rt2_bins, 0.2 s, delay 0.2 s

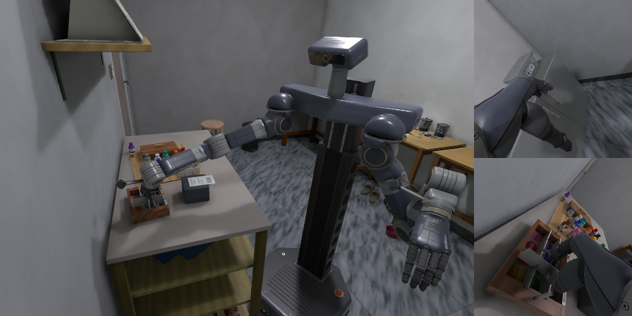R 620 -423 66, -7 -15 -99, -30 -94 16, 10, tips 15 34 124, 23 60 126, 8 60 125, -10 42 57, -22 41 52. L 341 419 172, 20 4 -98, -96 -17 -20, 96, tips 15 12 123, 21 -106 124, 4 -106 125, -13 -107 122, -28 -104 102. Base. Camera 975 439 680, -63 -64 -44, -72 69 3

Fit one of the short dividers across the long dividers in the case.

0 128 128 128 128 128 128 222 128 128 128 128 128 128 127 127 128 128 128 132 128 128 128 128 128 128 128 128 128 0 128 128 128 128 128 128 128 128 128 128 128 128 128 128 128 128 128 128
